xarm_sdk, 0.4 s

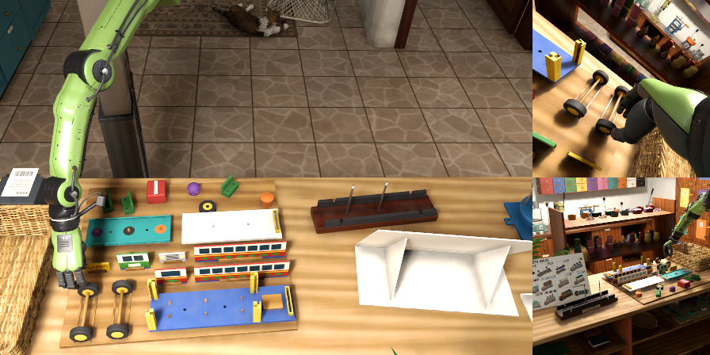R -187 -727 110, 0 9 -100, -8 -99 -9, 30, tips 15 24 124, 21 69 125, 4 69 126, -12 70 122. Base. Camera 80 -1480 1172, 16 68 -72, 98 -19 4
arm.set_servo_cartesian([-186.8, -727.1, 110.4, -174.8, 0.3, -4.7])
arm.set_gripper_position(263)
arm.move_thumb(14.8, 24.5, 124.3)
arm.move_index(21.0, 69.4, 124.9)
arm.move_middle(4.1, 69.0, 125.6)
arm.move_ring(-12.4, 69.8, 121.7)
base.move(0.0, 0.0, 0.0)

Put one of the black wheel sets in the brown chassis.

arm.set_servo_cartesian([-186.9, -727.4, 98.1, -174.8, 0.3, -4.7])
arm.set_gripper_position(267)
arm.move_thumb(15.2, 23.8, 124.2)
arm.move_index(21.0, 69.6, 124.9)
